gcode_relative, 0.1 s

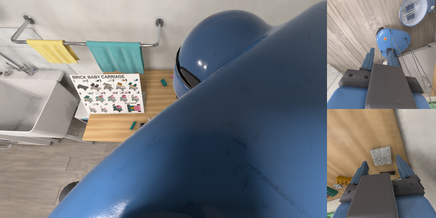R 248 -746 50, 0 0 -100, 29 -96 0, 82. L 265 234 91, 0 0 -100, 0 -100 0, 40. Base. Head -53 66. Camera 66 -48 825, 24 -33 -91, -80 -60 0

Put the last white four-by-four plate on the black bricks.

T1 G91 G1 X-0.3 Y-0.3 Z-4.7
